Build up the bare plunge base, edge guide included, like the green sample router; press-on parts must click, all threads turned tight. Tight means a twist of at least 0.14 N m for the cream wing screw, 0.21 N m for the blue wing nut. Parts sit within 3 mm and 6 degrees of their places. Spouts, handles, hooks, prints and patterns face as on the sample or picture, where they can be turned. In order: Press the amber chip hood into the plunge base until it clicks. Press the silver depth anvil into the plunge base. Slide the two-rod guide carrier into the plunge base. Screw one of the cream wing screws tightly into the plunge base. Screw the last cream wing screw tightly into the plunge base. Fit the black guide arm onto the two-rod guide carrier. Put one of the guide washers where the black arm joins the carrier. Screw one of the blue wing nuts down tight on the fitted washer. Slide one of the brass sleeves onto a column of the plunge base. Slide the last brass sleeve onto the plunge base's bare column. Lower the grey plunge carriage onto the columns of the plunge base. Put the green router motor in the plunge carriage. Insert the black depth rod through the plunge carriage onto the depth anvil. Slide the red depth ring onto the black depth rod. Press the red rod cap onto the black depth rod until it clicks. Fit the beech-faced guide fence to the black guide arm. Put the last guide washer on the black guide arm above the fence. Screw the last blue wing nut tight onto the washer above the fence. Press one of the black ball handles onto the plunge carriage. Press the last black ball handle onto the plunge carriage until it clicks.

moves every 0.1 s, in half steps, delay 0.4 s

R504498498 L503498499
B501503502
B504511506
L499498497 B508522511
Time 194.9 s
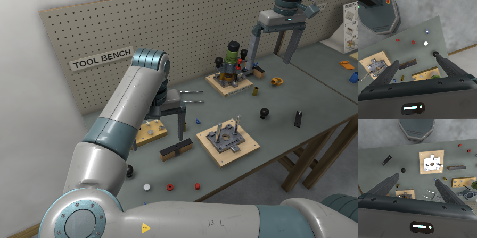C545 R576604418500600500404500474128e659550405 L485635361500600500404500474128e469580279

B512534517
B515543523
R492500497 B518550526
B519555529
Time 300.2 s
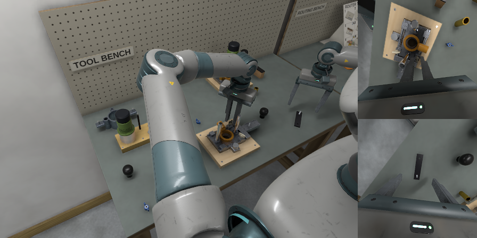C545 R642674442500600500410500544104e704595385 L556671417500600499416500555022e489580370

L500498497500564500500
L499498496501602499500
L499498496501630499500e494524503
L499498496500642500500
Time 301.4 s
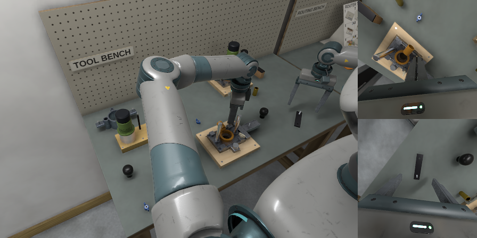C545 R642674442500600500410500544104e704595385 L556671417499600500541500591004e487585370

L499498496497650500500e504514502
L499500496497650500500
L499498496497648500500e504514502
L499498496497640500500
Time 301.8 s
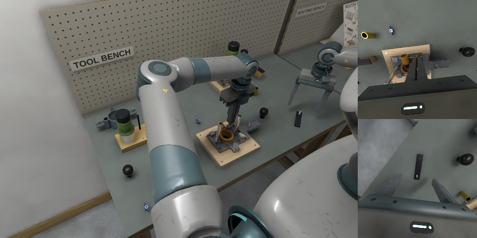C545 R642674442500600500410500544104e704595385 L556671417500600500595500530004e486588370

L499498496497602500500
L499498496499558501500
hold
hold
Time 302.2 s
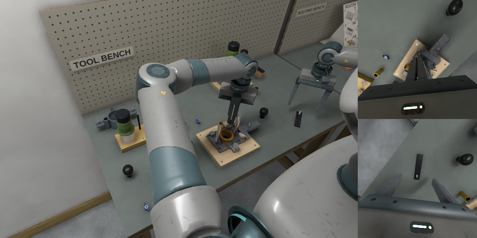C545 R642674442500600500410500544104e704595385 L556671417500600501586500449004e485590370

hold
hold
L499498496499492501518
L497498497499482501500
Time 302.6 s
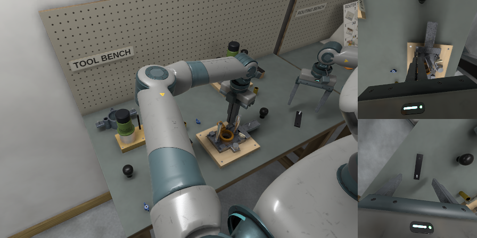C545 R642674442500600500410500544104e704595385 L556671417500600500564500423004e485591370

L497492500499458501500e510494502
L497486503499432501500e513484502
L497486503499400501500
L500490500500376500500
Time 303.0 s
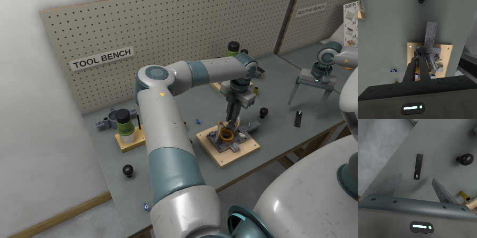C545 R642674442500600500410500544104e704595385 L555671417500600500566500425022e485591370

L499494499501360501500e510488502
L499496499501354501500
L500496497501350501500e508486500
L500498497501350501500
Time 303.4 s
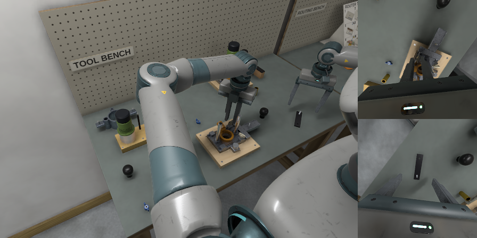C545 R642674442500600500410500544104e704595385 L555669418500600499590500456022e486589370

L499498496501350501500e508486500
L497498497501350501500
L497498497500350500500e508484500
L500498497500350500500
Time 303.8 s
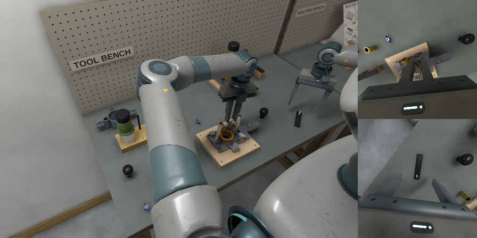C545 R642674442500600500410500544104e704595385 L555669418499600499589501545022e487586370

L500498497501352501500e510482499
L500498497501352501500
L499496496501350501500e514478501
L497498497501350501500
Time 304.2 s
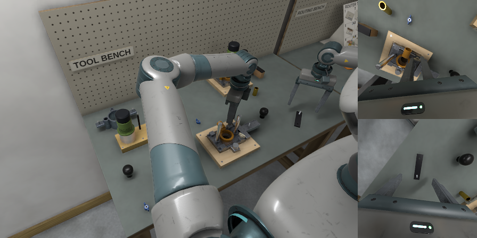C545 R642674442500600500410500544104e704595385 L555669418500600499536501593022e487584370

L500498497500350500500e516476499
L499498499500350500500
L500498497500350500500e518474499
L500498497501350501500
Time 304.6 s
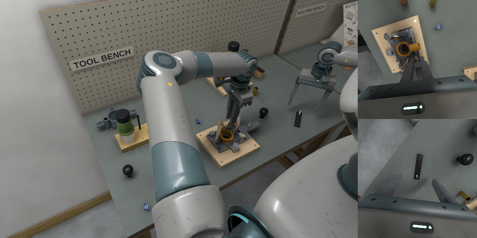C545 R642674442500600500410500544104e704595385 L555669418499600499454500589022e488581370

L500496497501352501500
L499498496501352501500e521476499
L497496497501352501500e521470497
L497498497500350500500
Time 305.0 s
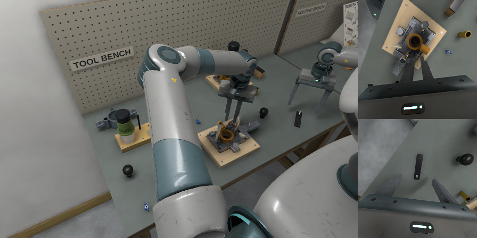C545 R642674442500600500410500544104e704595385 L555669418500600499401500514022e491575369

L500498497500350500500e530468497
L500498497501350501500
L500498497501350501500
L499498496501356501500e533468494
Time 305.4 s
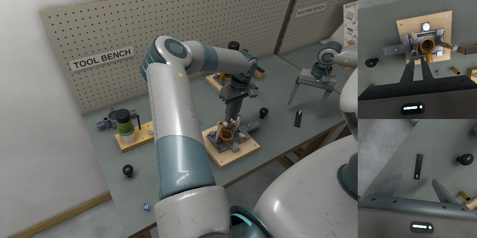C545 R642674442500600500410500544104e704595385 L555669418499600499423499436022e493570369

L500504494501388501500
L502512493500426500500
L500510494500462500500
L500506494
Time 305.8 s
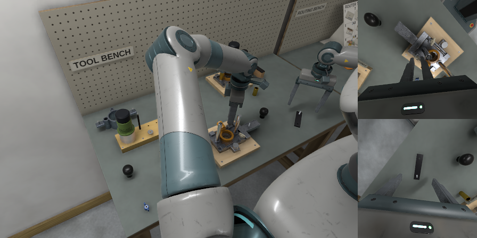C545 R642674442500600500410500544104e704595385 L555669418499600499486499401022e497565368

hold
hold
hold
L500498497500510500478
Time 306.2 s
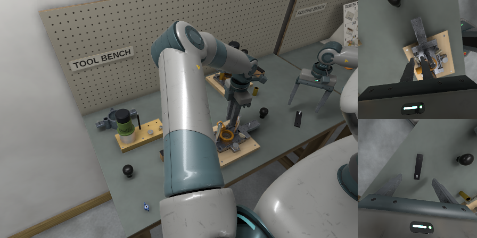C545 R642674442500600500410500544104e704595385 L556671417500600499529499404022e500562367

L500498497501524499500
L500498497501562499500e477538510
L500498497501602499500
L500498497499630499500
L497498497499642499500
